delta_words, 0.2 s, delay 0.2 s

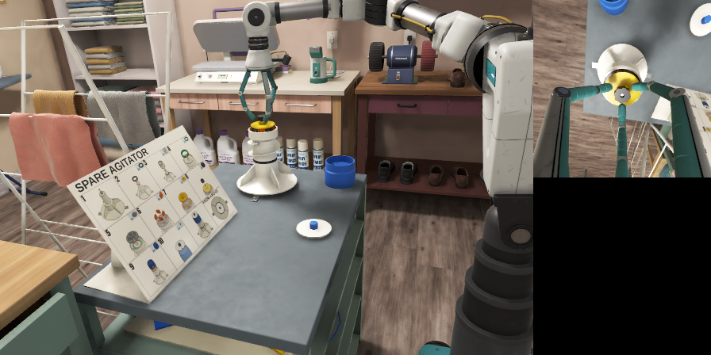R -36 350 1254, -2 100 0, -63 -1 -77, 41, tips 0 -27 199, 23 13 199, -23 14 199. Base. Camera 586, -3 41 91, 100 7 0

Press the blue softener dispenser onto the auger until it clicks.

R up 24 open 1t500500500i500499500m501500500 B500500500
